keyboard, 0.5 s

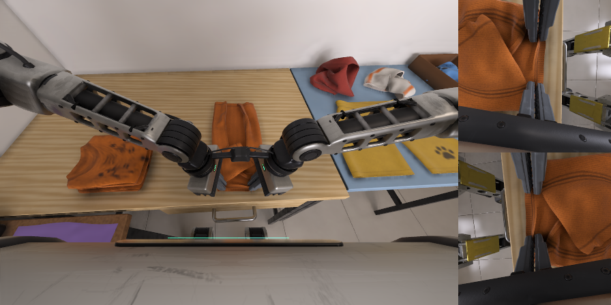R 67 416 151, -31 95 -5, -18 -1 98, 4. L -21 416 151, 31 95 -4, -17 2 -99, 4. Base. Head 0 58. Camera 1233, 0 85 53, 100 0 0

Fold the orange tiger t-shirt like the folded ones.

R> r16 s6 k1 x4 L> r16 s5 k2 q1 z2
